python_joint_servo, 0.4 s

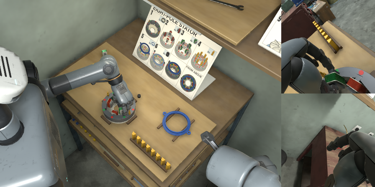R joints 63 84 -34 104 -100 82 -145, 555 -243 495, 0 0 -100, 100 0 0, 71, tips 17 -13 122, 29 105 124, 6 44 75, -13 40 67. L joints -17 27 7 117 66 -85 -66, 377 297 84, 1 -5 -100, -34 94 -5, 16, tips 16 -22 123, 25 -65 125, 6 -45 64, -14 -43 56. Torso joints 861. Base. Camera 241 -393 1200, 17 55 -82, 95 -31 -1
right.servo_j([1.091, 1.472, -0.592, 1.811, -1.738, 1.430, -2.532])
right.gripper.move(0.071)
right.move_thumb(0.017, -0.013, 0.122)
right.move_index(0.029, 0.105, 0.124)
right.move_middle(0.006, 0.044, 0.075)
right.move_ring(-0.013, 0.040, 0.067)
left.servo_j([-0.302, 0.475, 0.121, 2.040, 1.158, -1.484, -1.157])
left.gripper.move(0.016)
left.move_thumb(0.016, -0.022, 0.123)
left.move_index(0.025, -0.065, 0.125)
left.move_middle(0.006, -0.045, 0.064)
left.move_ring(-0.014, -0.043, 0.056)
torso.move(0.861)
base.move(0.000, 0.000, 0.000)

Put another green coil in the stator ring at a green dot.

right.move_index(0.029, 0.105, 0.123)
right.move_ring(-0.013, 0.040, 0.068)
left.servo_j([-0.308, 0.480, 0.096, 2.063, 1.106, -1.471, -1.138])
left.gripper.move(0.002)
left.move_thumb(0.020, -0.041, 0.118)
left.move_index(0.023, -0.047, 0.119)
left.move_ring(-0.013, -0.043, 0.056)
